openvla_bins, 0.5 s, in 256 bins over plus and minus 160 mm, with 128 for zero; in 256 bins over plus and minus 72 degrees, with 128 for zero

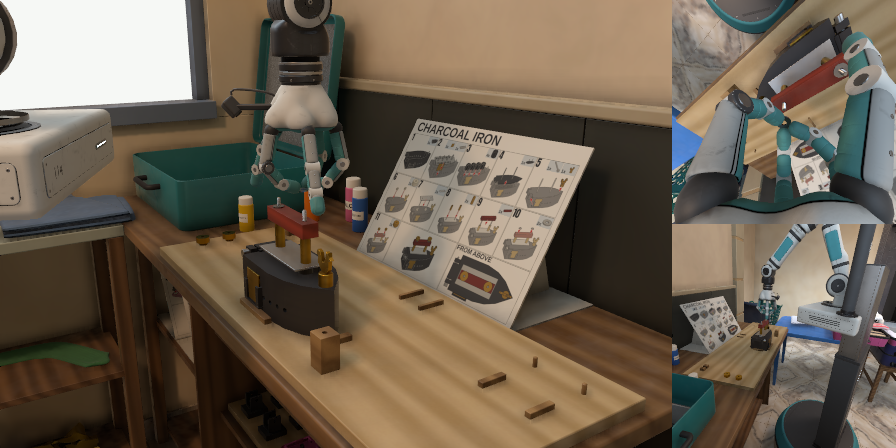R -46 -47 891, 1 96 29, 86 -15 49, 11, tips 0 -14 133, 93 -30 143, 8 11 133, -8 11 133, -97 -31 142. Base. Camera 428, -1 -96 -29

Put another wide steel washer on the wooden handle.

128 148 134 128 128 127 0 128 128 128 128 128 128 128 128 128 128 128 128 128 128 128 128 128 128
